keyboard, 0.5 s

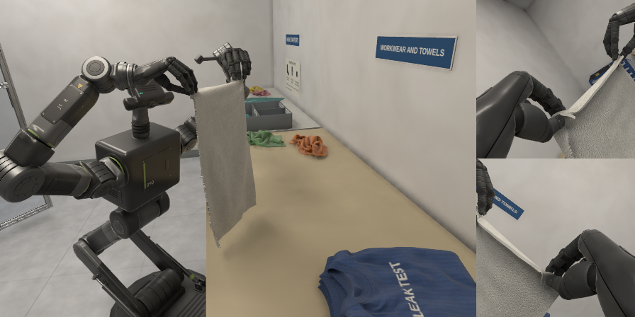R -129 133 825, 74 67 5, 67 -74 4, 0, tips 14 38 124, 21 52 126, 4 52 126, -12 47 122, -28 49 109. L -17 136 1012, 18 67 -72, -16 74 65, 0, tips 14 -39 123, 22 -54 126, 7 -55 127, -13 -48 121, -28 -49 109. Base. Camera 1458, -2 37 93, 100 6 0

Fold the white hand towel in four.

L> x1 B 9 4 -4.3
